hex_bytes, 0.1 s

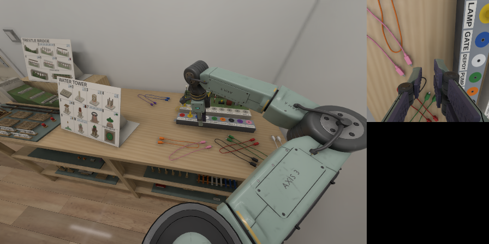R 88 409 450, 17 98 7, 24 -11 97, 18. Base. Camera 533, 0 68 73, 100 0 0

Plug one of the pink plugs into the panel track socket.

7C173785679E7876BBD9A800800800
